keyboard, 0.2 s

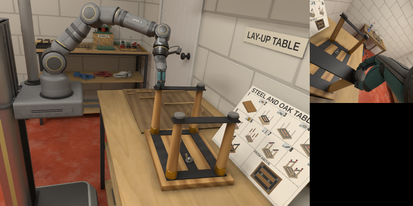R 50 314 909, 1 100 -1, -7 -1 -100, 26, tips 5 20 104, 21 57 105, 6 61 105. Base. Camera 571, 4 40 92, 100 -9 0

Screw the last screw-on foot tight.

> x15 middle 0 -1 0
